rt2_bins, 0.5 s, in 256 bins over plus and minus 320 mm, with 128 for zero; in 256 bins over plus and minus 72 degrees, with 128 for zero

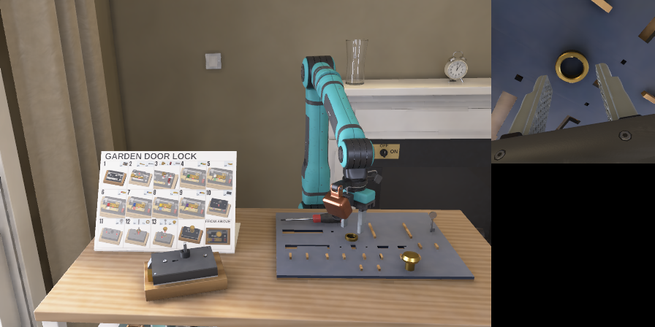R 564 71 58, 0 0 -100, 68 74 0, 46. Camera 1789 -126 681, -94 -9 -33, -8 100 -3

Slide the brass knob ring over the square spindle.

0 127 128 116 128 128 128 148
